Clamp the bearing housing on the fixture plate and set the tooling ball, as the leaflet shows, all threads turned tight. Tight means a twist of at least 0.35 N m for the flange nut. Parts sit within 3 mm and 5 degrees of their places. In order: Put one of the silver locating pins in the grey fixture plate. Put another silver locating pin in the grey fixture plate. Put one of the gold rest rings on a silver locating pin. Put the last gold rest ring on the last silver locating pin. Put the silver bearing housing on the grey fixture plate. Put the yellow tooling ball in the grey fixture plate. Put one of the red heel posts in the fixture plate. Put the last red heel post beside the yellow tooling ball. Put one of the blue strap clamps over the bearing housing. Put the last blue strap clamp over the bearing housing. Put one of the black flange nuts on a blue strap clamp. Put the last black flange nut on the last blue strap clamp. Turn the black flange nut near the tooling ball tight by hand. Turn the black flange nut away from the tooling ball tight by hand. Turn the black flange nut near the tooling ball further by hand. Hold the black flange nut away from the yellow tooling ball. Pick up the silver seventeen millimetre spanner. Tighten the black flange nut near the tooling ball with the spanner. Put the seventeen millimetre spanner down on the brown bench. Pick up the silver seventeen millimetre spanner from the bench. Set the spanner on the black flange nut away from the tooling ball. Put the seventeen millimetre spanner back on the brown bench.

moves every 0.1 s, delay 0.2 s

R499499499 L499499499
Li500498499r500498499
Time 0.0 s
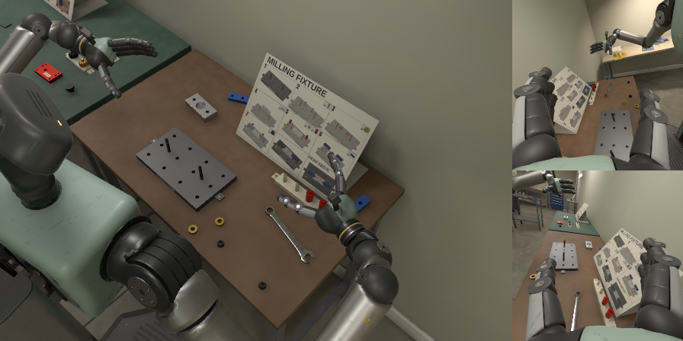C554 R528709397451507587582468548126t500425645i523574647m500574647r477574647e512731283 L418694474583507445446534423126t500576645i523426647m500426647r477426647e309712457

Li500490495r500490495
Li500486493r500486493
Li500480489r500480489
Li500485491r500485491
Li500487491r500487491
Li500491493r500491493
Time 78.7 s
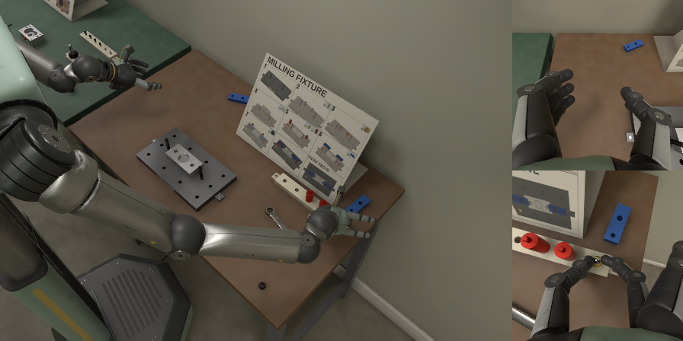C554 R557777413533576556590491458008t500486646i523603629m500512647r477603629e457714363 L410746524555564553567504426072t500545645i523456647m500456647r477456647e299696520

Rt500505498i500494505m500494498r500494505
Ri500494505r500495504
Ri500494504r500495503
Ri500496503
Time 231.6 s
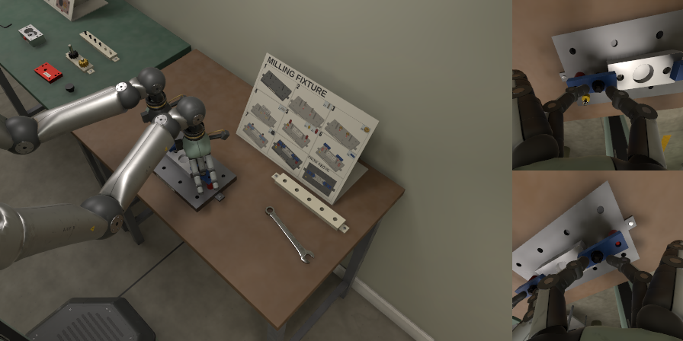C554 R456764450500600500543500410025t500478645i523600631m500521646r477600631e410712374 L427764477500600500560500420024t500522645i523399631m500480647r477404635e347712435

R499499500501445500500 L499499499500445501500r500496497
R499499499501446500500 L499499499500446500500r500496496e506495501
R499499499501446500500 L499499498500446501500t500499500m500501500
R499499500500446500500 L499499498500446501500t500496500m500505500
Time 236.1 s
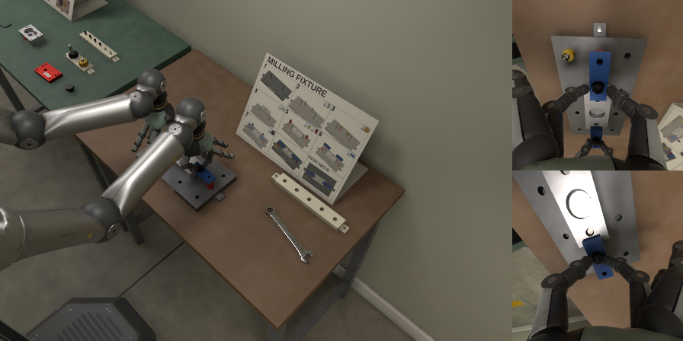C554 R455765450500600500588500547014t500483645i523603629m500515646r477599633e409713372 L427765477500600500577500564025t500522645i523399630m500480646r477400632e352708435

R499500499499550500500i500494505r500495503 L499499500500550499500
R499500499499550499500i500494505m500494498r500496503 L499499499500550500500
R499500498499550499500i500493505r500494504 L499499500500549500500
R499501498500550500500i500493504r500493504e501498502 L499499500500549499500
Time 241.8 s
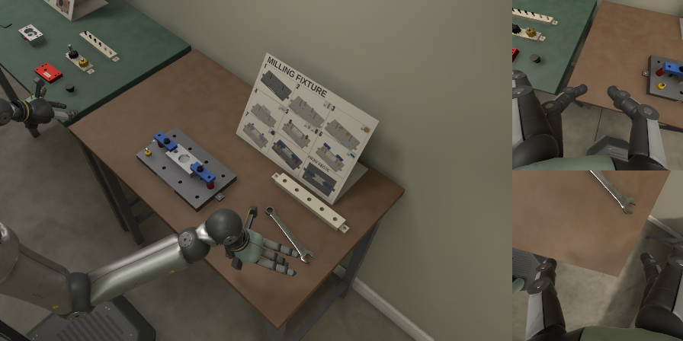C554 R498758375529595513593475474126t500425645i523603629m500574647r477602630e399730337 L352744489540564566585501447030t500524645i523399631m500477646r477400632e255722405

B520514564
B519513561
B516511553
B511508538
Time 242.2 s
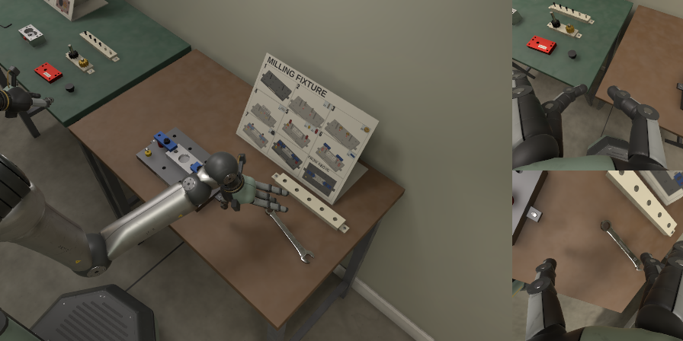C554 R492758417526595518596475492126t500425645i523603629m500574647r477602630e403730359 L327745502528564571593500464030t500524645i523399631m500477646r477400632e249722401

B506504521
hold
hold
hold
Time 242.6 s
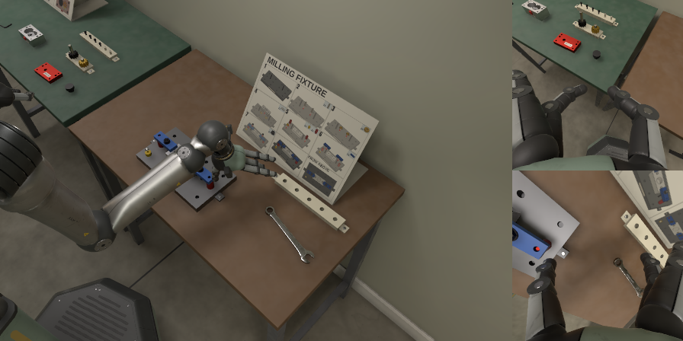C554 R486758438525595520597474501126t500425645i523603629m500574647r477602630e402731375 L313745507521564574596500473030t500524645i523399631m500477646r477400632e244722397

hold
hold
hold
hold
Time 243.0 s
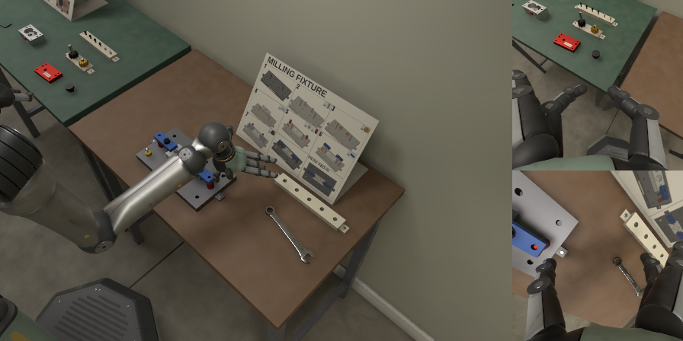C554 R486758437525595521597475501126t500425645i523603629m500574647r477602630e402730375 L314744506520564574596500473030t500524645i523399631m500477646r477400632e244722397

hold
hold
hold
R505501495499498498500t500503500m500496500r500501499
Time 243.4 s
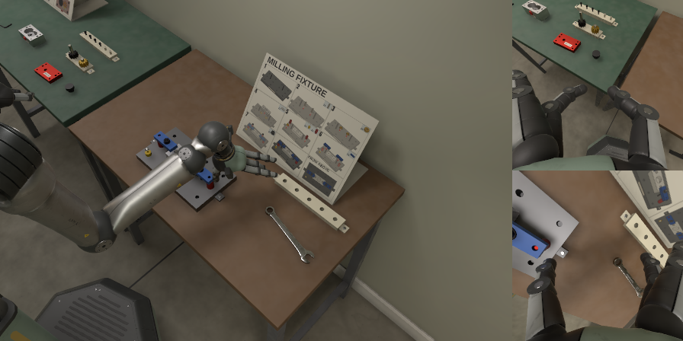C554 R486758437525595521597475501126t500425645i523603629m500574647r477602630e402730375 L314744506521564574596500473030t500524645i523399631m500477646r477400632e244722397

R511503489499495496500t500507500m500493500
R516505483498493494500t500510500m500490500
R521507479497491493500t500511500m500490500
R527509474496488493500t500509500m500489500
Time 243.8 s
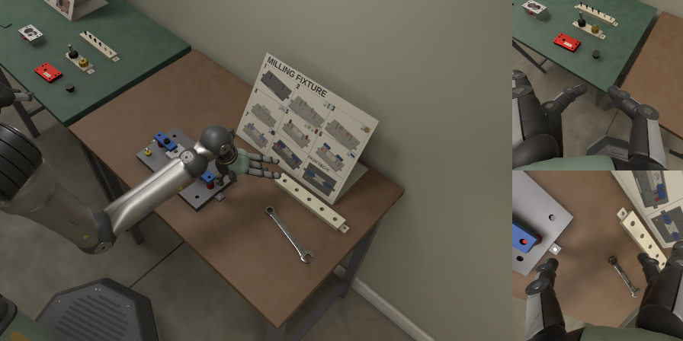C554 R490759434527594521595471506121t500430645i523603629m500568647r477601631e403731374 L314744506521564574596500473030t500524645i523399631m500477646r477400632e245722397

R532512469495486494500t500508500m500489500
R536515467493484498500t500506500m500489500
R537518467491483503500t500506499m500489500
R535519469490485507500t500506499m500489497
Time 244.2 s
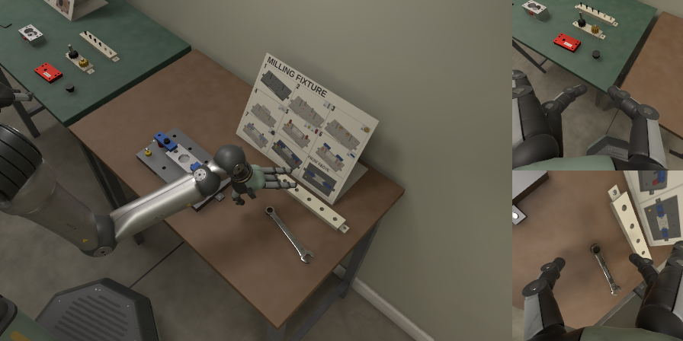C554 R503764423532593519589464526097t500440646i523603629m500555647r477601631e404730372 L314744506521564574596500473030t500524645i523399631m500477646r477400632e244722397

R532518472490487510500t500507499m500488492
R526516476491489510500t500508500m500489489
R519514482492491509500t500509499m500490487
R510513489495494507500t500509496m500490491
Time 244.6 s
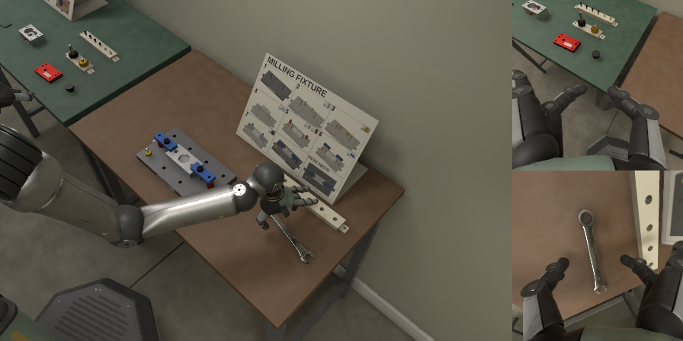C554 R518773410517598511584480550075t500447645i523603629m500540642r477601631e421725375 L314744506521564574596500473030t500524645i523399631m500477646r477400632e244722397

R504512496497498506500t500510493m500490495
R500507499t500509490m500490498
Rt500510487m500494499
Rt500510490m500496500
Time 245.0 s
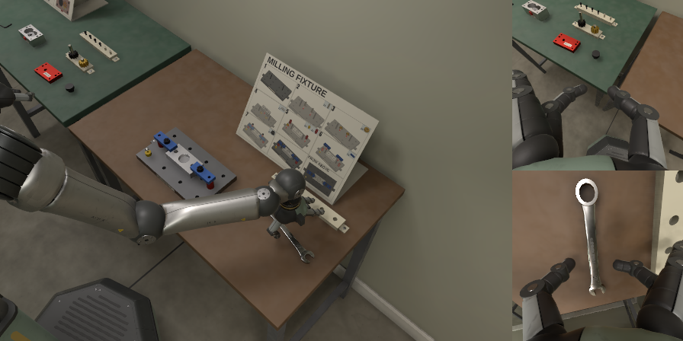C554 R522779406506600504582493557052t500458641i523603629m500527631r477601631e433719375 L314744506521564574596500473030t500524645i523399631m500477646r477400632e244722397

Rt500509494m500498500
Rt500507498
Rt500506500
Rt500506501
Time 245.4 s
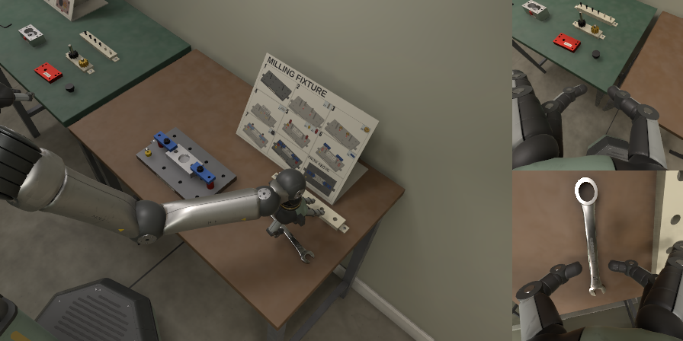C554 R522779406506600504582493557035t500470629i523603629m500522631r477601631e434719375 L314744506521564574596500473030t500524645i523399631m500477646r477400632e244722397

Rt500505500i500499501m500496499r500501499
Rt500501500i500500499m500499500r500502498
Ri500500499m500499499
R498499500t500501500i500501499m500501500r500503497
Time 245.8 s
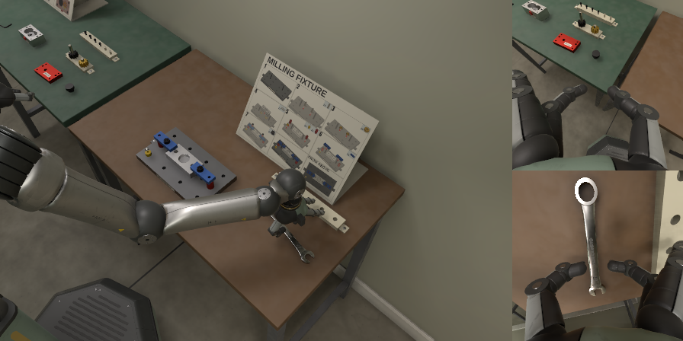C554 R522779406506600504582493557027t500476629i523602629m500520630r477601631e434719375 L314744506520564574596501473030t500524645i523399631m500477646r477400632e244722397

R498499501t500501500m500501500
hold
hold
hold
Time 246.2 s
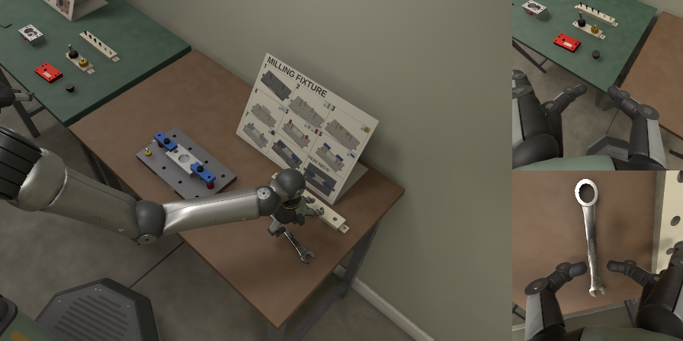C554 R522779406506600504582493557027t500476629i523603628m500521630r477600631e434719375 L314744506520564574596500473030t500524645i523399631m500477646r477400632e244722397

R496503496t500497500m500504501
R494508492t500496500m500506501
R494511492t500496500m500505500
R496511493
R496511495
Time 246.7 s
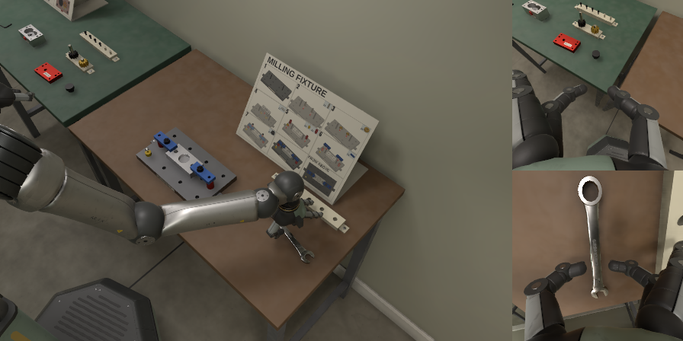C554 R521782404506600504582493557033t500474629i523603629m500525631r477600631e432720373 L314744506521564574596500473030t500524645i523399631m500477646r477400632e244722397

R495510496
R493506496
R493501495
R496498497
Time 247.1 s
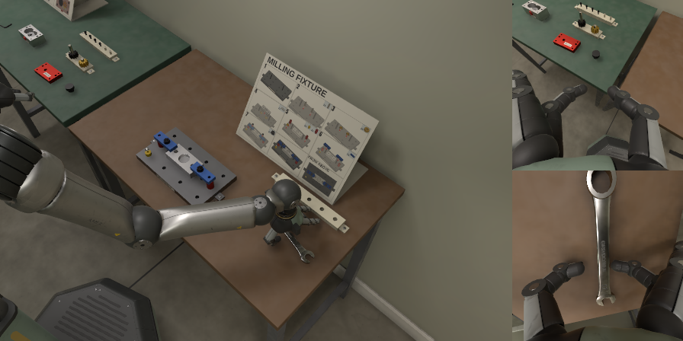C554 R519787403506600504582493557036t500472629i523603629m500526630r477600631e431721372 L314744506520564574596501473030t500524645i523399631m500477646r477400632e244722397

R500498501t500503500r500502498
R504498503t500504499i500499501m500497499
R504498503t500506499i500496503m500493498r500500499
R502498502t500501500i500499500m500499500r500503497
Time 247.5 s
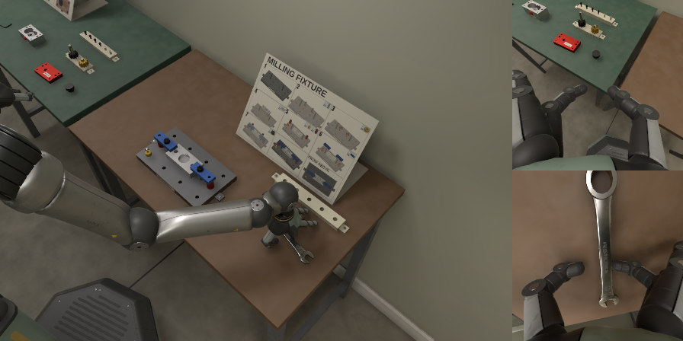C554 R518787402506600504582493557036t500473629i523603629m500527630r477600631e430722372 L314744506521564574596500473030t500524645i523399631m500477646r477400632e245722397

R501497501t500501501i500501499m500498501
Rt500503499i500501500m500493498r500503497
Rt500510495i500498502m500481491r500500499
R498499499t500501500i500500501m500500501r500504496
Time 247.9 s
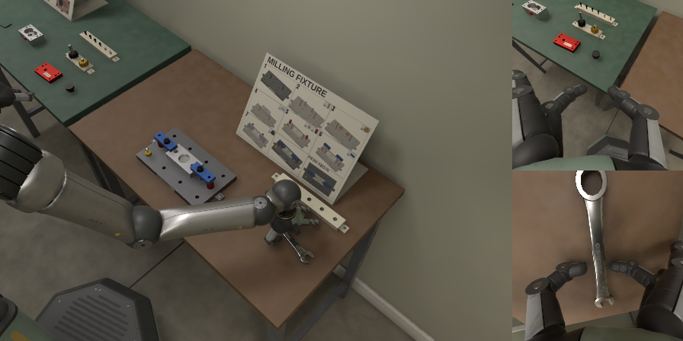C554 R520787403506600504582493557029t500476629i523601630m500523630r477599633e432721372 L314744506520564574596501473030t500524645i523399631m500477646r477400632e245722397

Rt500498501i500501499r500502498
hold
hold
R500499501500498500500
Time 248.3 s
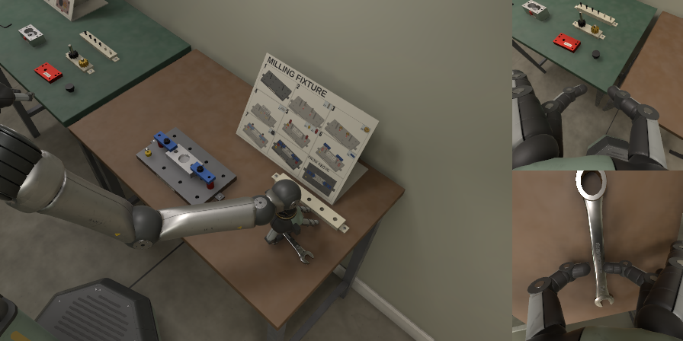C554 R520786403506600504582493557019t500480628i523601630m500517629r477597634e432721372 L314744506521564574596501473030t500524645i523399631m500477646r477400632e244722397

R501499502500497500500t500498500m500502500
R501500501
R500502500
R499502500
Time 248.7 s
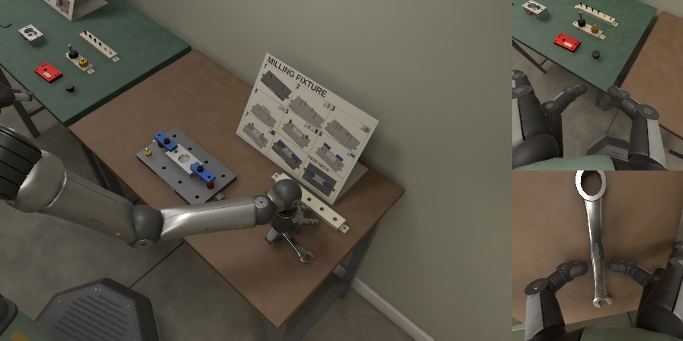C554 R520786403506600504580493559027t500477628i523602629m500522631r477595635e432720372 L314744506521564574596500473030t500524645i523399631m500477646r477400632e245722397

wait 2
Rt500499501
R499501499t500502501m500498500r500507494
Rt500505501m500495500
Rm500495500
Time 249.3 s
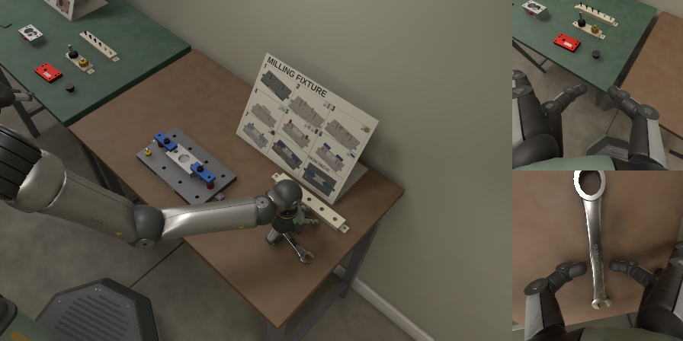C554 R520787404506600504580493559029t500476628i523603629m500523631r477595635e433720372 L314744506521564574596500473030t500524645i523399631m500477646r477400632e245722397

Rm500495500
Rm500495500
Rt500502501m500495500
Rm500495500
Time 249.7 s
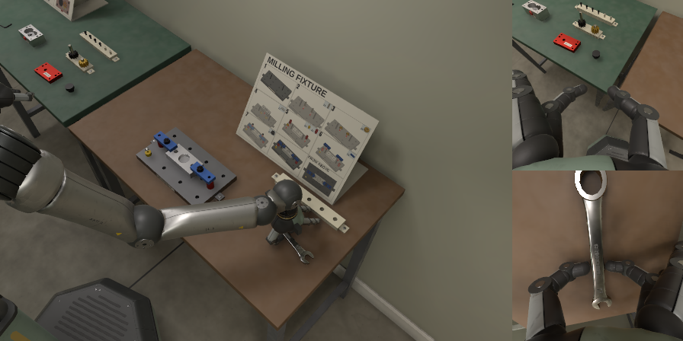C554 R520787403506600504580493559019t500481628i523603629m500518631r477600632e433720372 L314744506521564574596500473030t500524645i523399631m500477646r477400632e245722397

Rt500503501m500499500
R499501500t500503500
Rt500500499i500499501m500497498
Rt500501499i500496504m500493497r500500499
Ri500494505r500499501
Rt500502499r500498501
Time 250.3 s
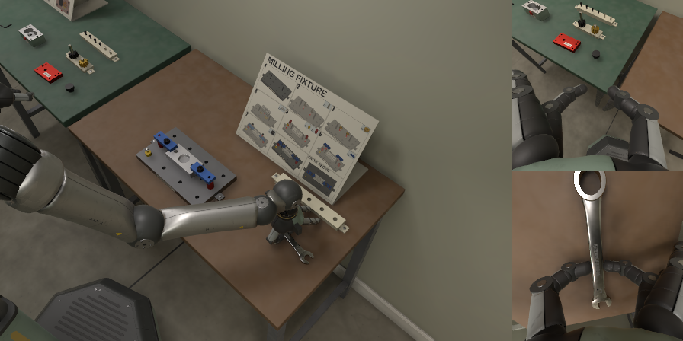C554 R520787403506600504580493559014t500483629i523603629m500515631r477600632e433720372 L314744506521564574596500473030t500524645i523399631m500477646r477400632e245722397

Ri500496504r500499500
Ri500495503
Ri500495503r500496503
R499499499
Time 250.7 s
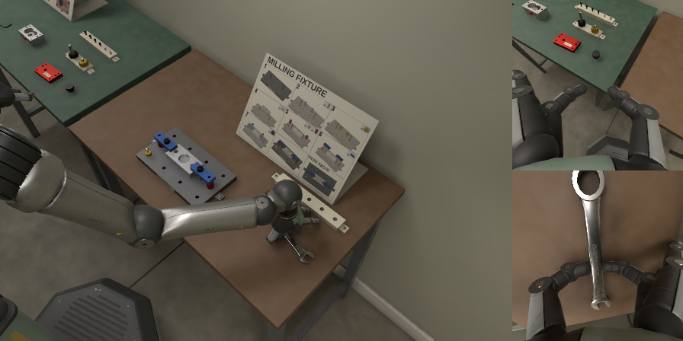C554 R520787404506600505580493559012t500483628i523597633m500513630r477597634e433720372 L314744506521564574596500473030t500524645i523399631m500477646r477400632e245722397

R499498499
R499497500
R499496500
hold
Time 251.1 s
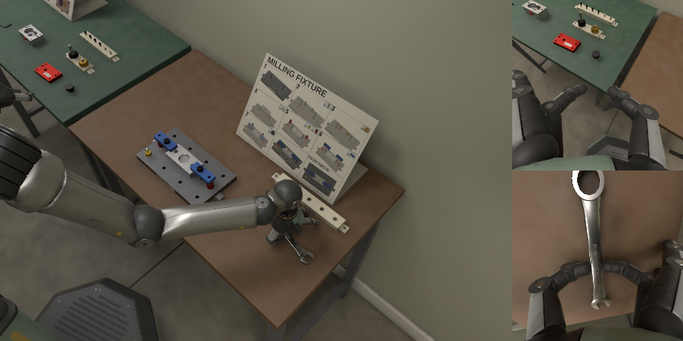C554 R520787403506600504580493559012t500483628i523592637m500512630r477593637e433720372 L314744506520564574596500473030t500524645i523399631m500477646r477400632e245722397

R499496499t500504499i500499501m500494498r500498501
Ri500498502m500493497r500497502
R499496500t500505498i500497502m500492496r500496502
Rt500506497i500495503m500491495r500496503
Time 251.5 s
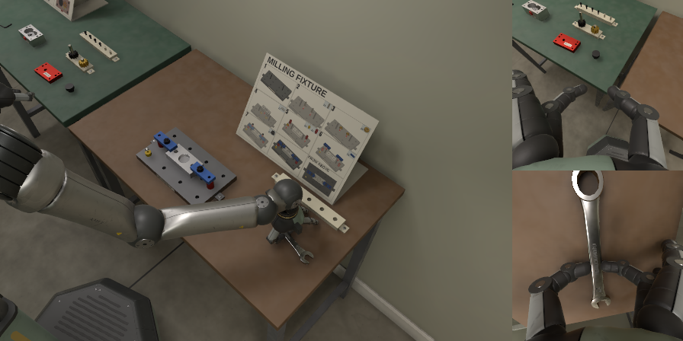C554 R521786403506600505580493559012t500483628i523592637m500512631r477592637e433720373 L314744506520564574596501473030t500524645i523399631m500477646r477400632e245722397

R499496500t500507497i500495503m500490495r500495503
R498496499i500495503m500489494r500495503
R498495499t500508496i500495503m500488493
R499493499i500495503m500487492r500495502
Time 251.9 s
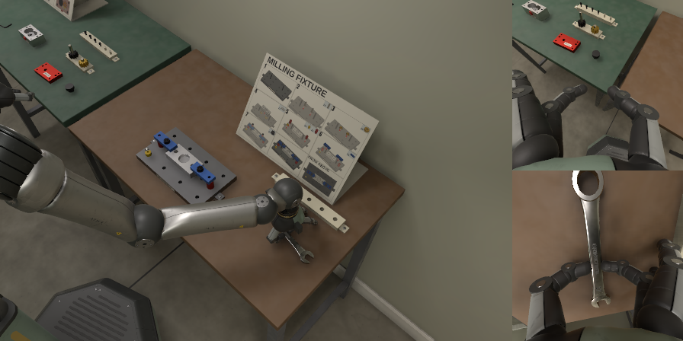C554 R521786404506600505580493559011t500483629i523588640m500512631r477588640e433720373 L314744506520564574596501473030t500524645i523399631m500477646r477400632e244722397

R499490500i500495503r500495502
R499487500
R499484499i500496502m500486492r500497502
R499478499
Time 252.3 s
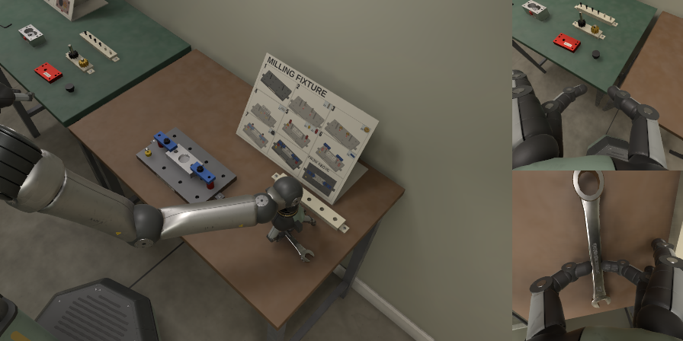C554 R520783404506600505580493559011t500484629i523582643m500512632r477582643e432720373 L314744506520564574596501473030t500524645i523399631m500477646r477400632e244722397

R498472500
R497466502
R493462505
R484465514500501500500
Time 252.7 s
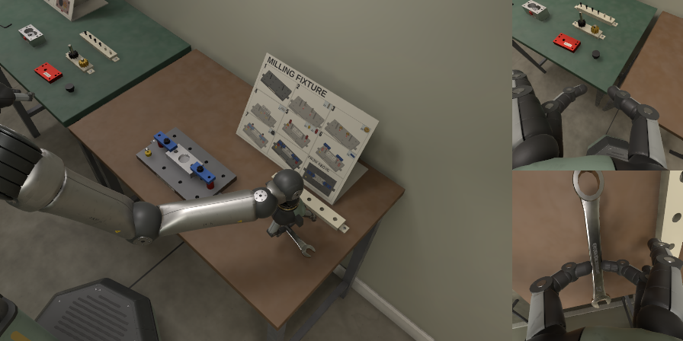C554 R520774404506600505580492559011t500483629i523579645m500512632r477579645e431720375 L314744506520564574596501473030t500524645i523399631m500477646r477400632e244722397

R475472523500502500500
R469482530499503501500
R468490531499503501500
R467496532500503501500
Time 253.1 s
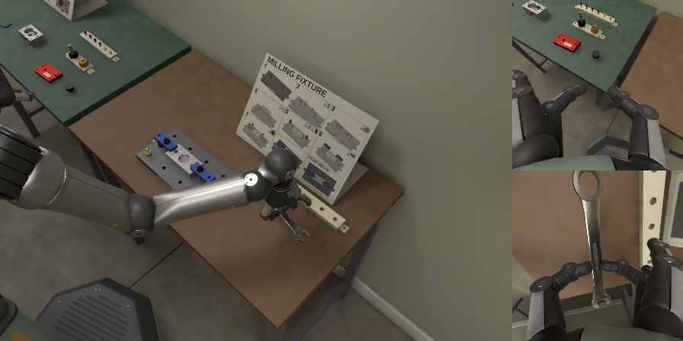C554 R514760410506600505581492558011t500484629i523579645m500512632r477579645e427721381 L314744506520564574596501473030t500524645i523399631m500477646r477400632e245722397

R466498533500504501500
R466498532500504500500
R466498533500503500500
R466499533500503501500e485502508
